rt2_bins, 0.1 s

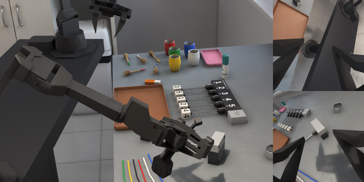R 643 -302 893, 47 70 -54, 76 -63 -15, 66. L 303 136 1037, -14 -65 -74, -93 -17 33, 66. Camera 651 -1317 1569, -15 88 -46, 99 14 -6

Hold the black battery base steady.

0 132 125 126 125 127 141 1 128 128 128 128 128 128 0
